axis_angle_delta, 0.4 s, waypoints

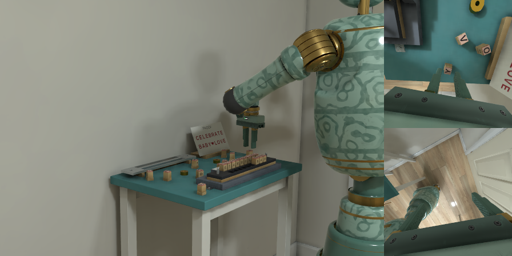R 339 -458 342, 0 0 -100, 0 -100 0, 110. L 488 59 56, 0 0 -100, 100 3 0, 30. Base. Camera -804 1380 438, 77 -61 -17, -62 -78 1

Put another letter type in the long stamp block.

right position: 0.0 0.0 0.0
left position: 0.0 0.0 -2.5
